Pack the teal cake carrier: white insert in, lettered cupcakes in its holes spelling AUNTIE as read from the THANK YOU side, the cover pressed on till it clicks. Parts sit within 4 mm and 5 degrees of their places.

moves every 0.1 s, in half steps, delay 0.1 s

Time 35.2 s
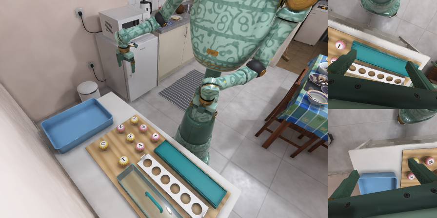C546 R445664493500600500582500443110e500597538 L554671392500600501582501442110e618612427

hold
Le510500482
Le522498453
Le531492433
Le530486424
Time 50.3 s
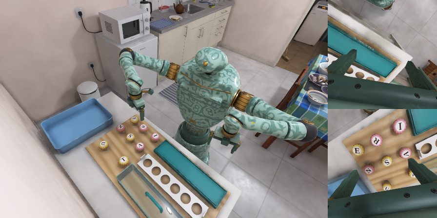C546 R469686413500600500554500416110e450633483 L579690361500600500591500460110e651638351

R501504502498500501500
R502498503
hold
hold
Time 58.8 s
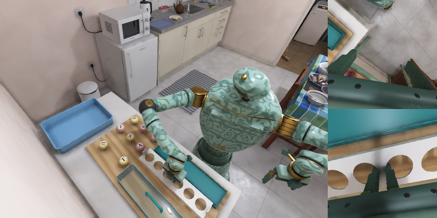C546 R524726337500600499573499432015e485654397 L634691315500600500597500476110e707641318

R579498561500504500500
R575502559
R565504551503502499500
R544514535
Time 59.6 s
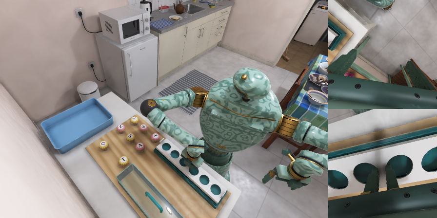C546 R544729353500600500572500430015e488653393 L634691315500600500597500476110e707641318

hold
R498502504
R495508504499500502500
R496512503
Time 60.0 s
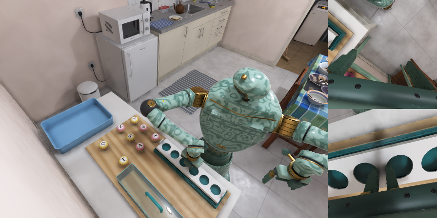C546 R544730353500600500572500430015e487653393 L634691315500600500597500476110e707641318

R499514502
R502514501
R500512500
hold
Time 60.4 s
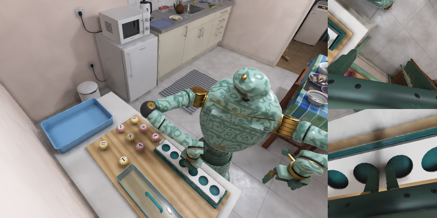C546 R544733353499600500572500430015e487655392 L634691315500600500597500476110e707641318

hold
hold
R502500501500500500531
hold
hold
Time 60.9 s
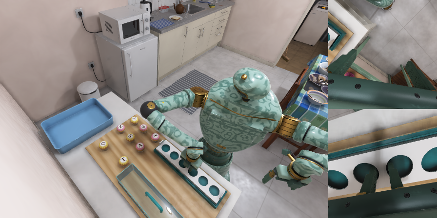C546 R544733353499600500572500430041e487656392 L634691315500600500597500476110e707641318

hold
R499490502
R499474502
R499452502501500498500
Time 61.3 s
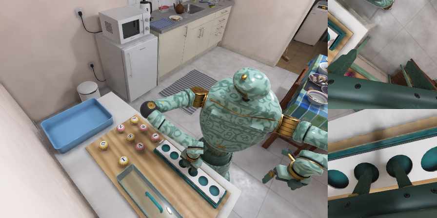C546 R544732353499600500572500430046e487655392 L634691315500600500597500476110e707641318

R495430504
R471428516500500500506
R433444532500502500500
R403468545500504500509
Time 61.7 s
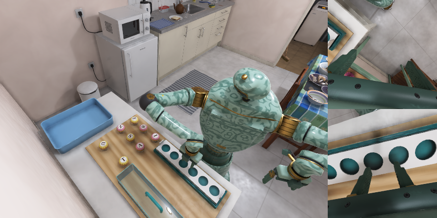C546 R539719355500600500571500430052e486648398 L635691315500600500597500476110e707641318

R389490554
R385500556502504501506
R385504556
R385504556501504503506
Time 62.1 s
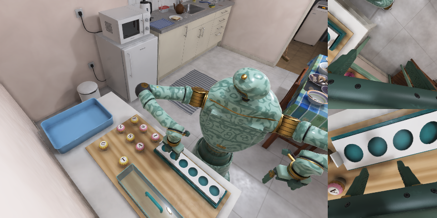C546 R517716366501600499570499428065e478652424 L634691315500600500597500476110e707641318

R384504555501504503500
R385504556502504501506
R386504554502504501500
R397504551503504504504
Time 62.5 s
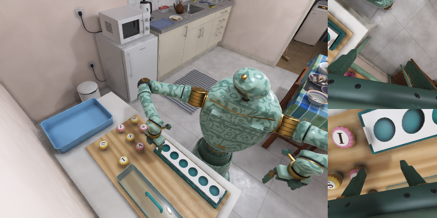C546 R493717377501600499568498427077e478660446 L634691315500600500597500476110e707641318

R412504545
R432504534501502503500
R453502524
R472500514502502501500
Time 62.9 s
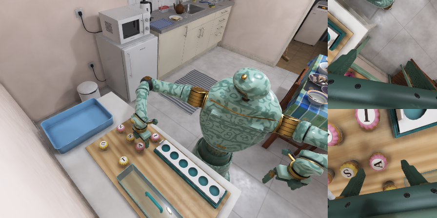C546 R476718385501600499567499425081e481665457 L634691315500600500597500476110e707641318

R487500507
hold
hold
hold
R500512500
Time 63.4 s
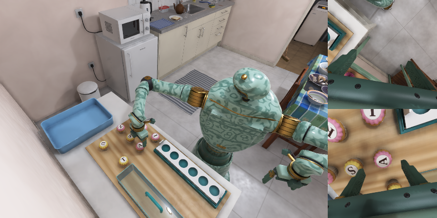C546 R474718386500600500566500425081e482666458 L634691315500600500597500476110e707641318

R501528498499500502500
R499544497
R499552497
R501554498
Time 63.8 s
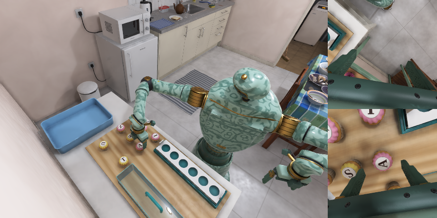C546 R474723386500600500566500425081e481666458 L634691315500600500597500476110e707641318

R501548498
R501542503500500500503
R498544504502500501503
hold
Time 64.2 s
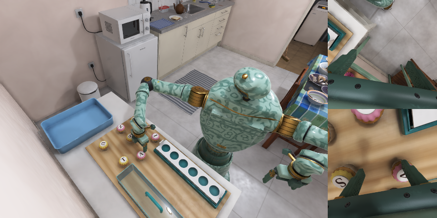C546 R474732385500600498566499425083e481667457 L635691316500600500597500476110e707641318

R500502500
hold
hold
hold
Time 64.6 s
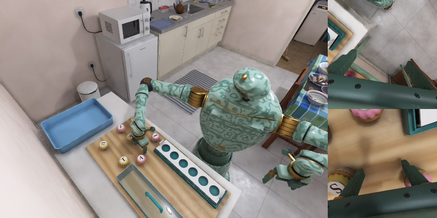C546 R474736385500600500566500425083e481667456 L635691316500600500597500476110e707641318

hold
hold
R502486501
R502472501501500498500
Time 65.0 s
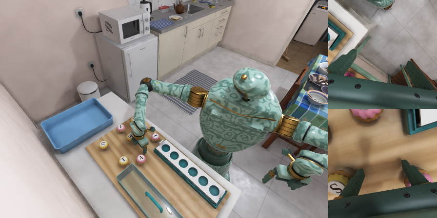C546 R474735385500600500566500425083e481667457 L634691315500600500597500476110e707641318

R502454501
R502444501
R502442501
R500446500
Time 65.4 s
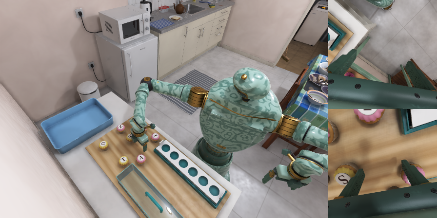C546 R474727385500600500566500425083e481666457 L634691315500600500597500476110e707641318

R500458500
R500470500
hold
R500496500
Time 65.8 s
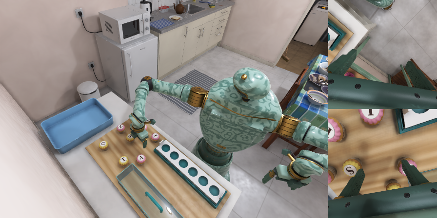C546 R474718385500600500566500425083e481665457 L634691315500600500597500476110e707641318

hold
hold
R504500488500504500500
R506500472500510500500
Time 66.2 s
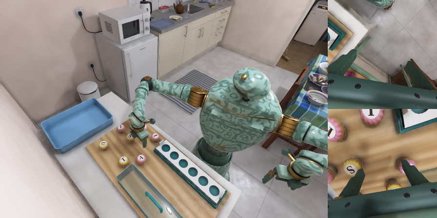C546 R474717385500600500566500425083e481665457 L634691315500600500597500476110e707641318

R508500452500518500500
R509498441500522500500
R509498437500522500500
R509498441500520500500
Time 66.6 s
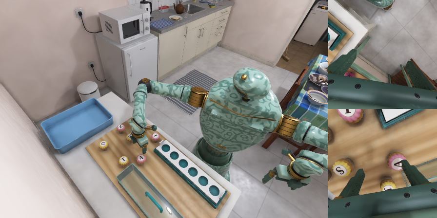C546 R476717373500600501554501416083e478662445 L634691315500600500597500476110e707641318

R509500455498516499500
R506500469497510501500
R503498486
R502498496500502500500
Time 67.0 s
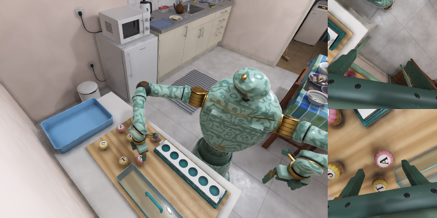C546 R477718366500600500547500412083e477660438 L634691315500600500597500476110e707641318

hold
hold
R498512499497500501500
R499526497
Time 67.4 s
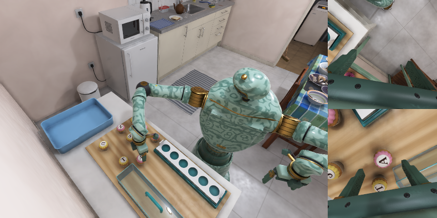C546 R477718365500600500546500411083e477660438 L634691315500600500597500476110e707641318

R499544497
R499554497
R500556500
R500550500
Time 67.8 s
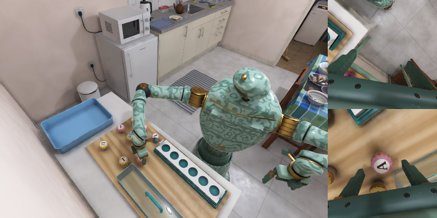C546 R477729365500600500546500411083e477663437 L634691315500600500597500476110e707641318

R502538501
R502526501
R500514500
R499504502
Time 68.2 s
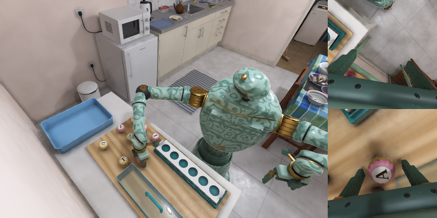C546 R477735365500600500546500411083e477665436 L634691315500600500597500476110e707641318

hold
hold
R500498500500500500473
hold
hold
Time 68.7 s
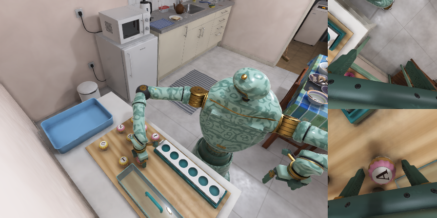C546 R477735365500600500546500411059e477665436 L634691315500600500597500476110e707641318

R502500501500500500497
R502500501500500500495
hold
hold
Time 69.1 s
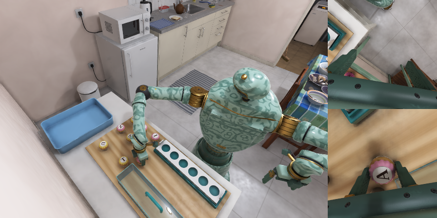C546 R477735365500600500546500411055e477665436 L634691315500600500597500476110e707641318

hold
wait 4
R500482500
R502460501
R502432501
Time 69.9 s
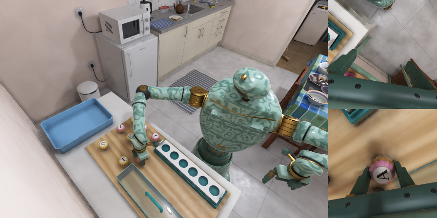C546 R477734365500600500546500411053e477665436 L634691315500600500597500476110e707641318

R504414500500498500500e501472503
R526406489500486500500
R556412476500470500500
R589444462502452501500
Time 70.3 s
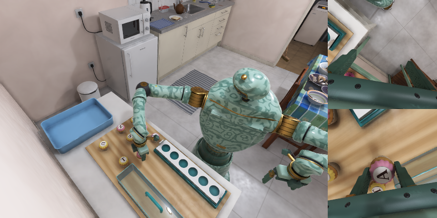C546 R479718364500600499550499413053e477660437 L634691316500600500597500476110e707641318

R610480453502440501500
R621498449502436501500
R623500449500434500500
R623498449500434500500
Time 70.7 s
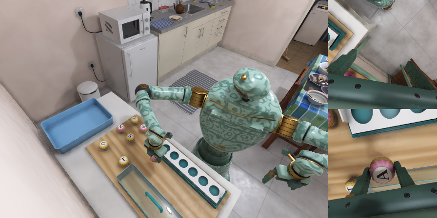C546 R500711355499600500579501439053e478655424 L634691315500600500597500476110e707641318

R623498449501434498500
R624500447499434497500
R623500449498434499500
R623500449500434500500
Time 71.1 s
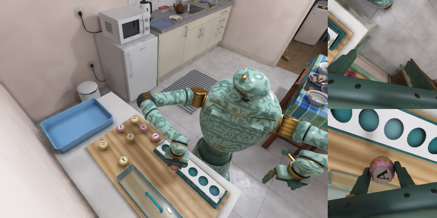C546 R525711344499600500599501483053e483653402 L634691315500600500597500476110e707641318

R623498449500434500500
R623498449498434499500
R622500450498434499500
R617502452499438497500
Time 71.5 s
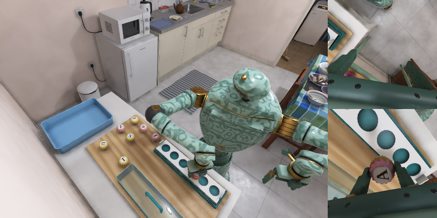C546 R551711333499600500595501531053e496653380 L634691315500600500597500476110e707641318

R606506455499442497500
R580526466498456499500
R550548479498474499500
R524550490498488499500
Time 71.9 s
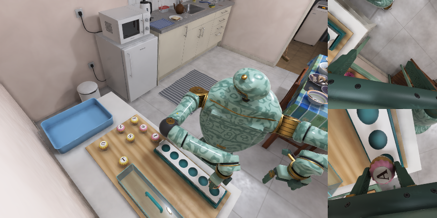C546 R573715323499600500574500568053e514660364 L635691315500600500597500476110e707641318

R508538498
R502520501
hold
R500500500
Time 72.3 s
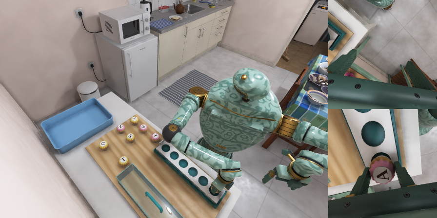C546 R575722323500600500572500570053e515664363 L634691315500600500597500476110e707641318

R500500500
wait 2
R499508497
R498518495
R498524495
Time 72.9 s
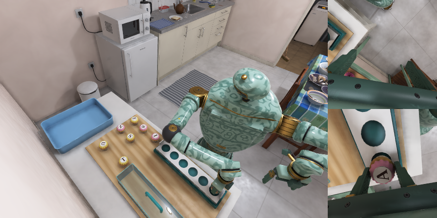C546 R575723322500600500572500570053e515665363 L634691315500600500597500476110e707641318

R499524497
R502522501
R501518503
R499512502
